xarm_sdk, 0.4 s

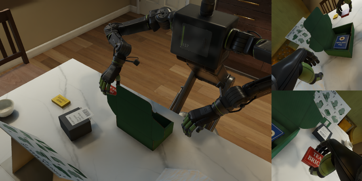R 473 -236 855, 1 -1 -100, 100 -2 1, 51, tips 15 12 124, 21 79 125, 4 79 125, -13 78 122, -28 75 109. L 506 236 920, 9 -9 -99, -66 74 -13, 31, tips 15 -24 125, 21 -70 125, 4 -69 125, -12 -71 121, -27 -73 109. Base. Camera 1212 499 1713, -61 -48 -64, -62 78 1
right.set_servo_cartesian([472.7, -236.0, 854.8, 179.7, 0.6, 88.8])
right.set_gripper_position(455)
right.move_thumb(15.1, 12.5, 124.3)
right.move_index(21.1, 78.7, 125.4)
right.move_middle(4.1, 78.9, 124.8)
right.move_ring(-12.9, 78.0, 122.2)
right.move_little(-28.1, 74.9, 109.1)
left.set_servo_cartesian([505.9, 236.1, 919.6, -172.6, 0.1, -138.0])
left.set_gripper_position(271)
left.move_thumb(15.3, -24.0, 124.8)
left.move_index(21.2, -69.7, 125.2)
left.move_middle(3.6, -69.5, 125.2)
left.move_ring(-12.5, -70.8, 121.5)
left.move_little(-27.2, -72.5, 108.9)
base.move(0.0, 0.0, 0.0)

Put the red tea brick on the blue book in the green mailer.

right.set_servo_cartesian([471.6, -134.7, 862.7, 179.6, 0.5, 88.6])
right.set_gripper_position(322)
right.move_thumb(15.4, 20.9, 123.5)
right.move_index(21.0, 74.1, 124.6)
right.move_middle(4.1, 76.9, 124.3)
right.move_ring(-12.7, 76.4, 122.0)
right.move_little(-28.0, 74.7, 109.0)
left.set_servo_cartesian([506.1, 236.4, 919.5, -172.5, 0.1, -138.0])
left.set_gripper_position(272)
left.move_thumb(15.4, -23.7, 124.8)
left.move_index(21.1, -69.5, 125.4)
left.move_middle(3.6, -69.7, 125.2)
left.move_little(-27.2, -72.3, 108.9)
base.move(-0.1, 0.0, 0.0)
